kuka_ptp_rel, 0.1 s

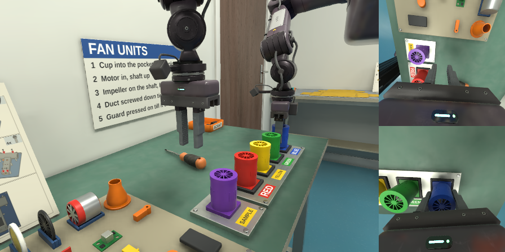R joints 90 23 -128 122 -57 -19 -3, 285 -94 51, 0 0 -100, 11 -99 0, 51. L joints 107 66 -126 122 -68 -5 53, 370 281 136, 0 0 -100, 100 0 0, 26. Torso joints 797. Base. Camera 115 636 281, 57 -78 -25, -81 -58 -4

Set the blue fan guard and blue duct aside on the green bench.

R: PTP_REL {A1 0.31, A2 -0.37, A3 -0.21, A4 0.08, A5 0.01, A6 0.19, A7 -12.25}
R: GRIP(45.6)
L: PTP_REL {A1 0.07, A2 0.03, A3 0.03, A4 0.04, A5 -0.08, A6 0.06, A7 0.02}
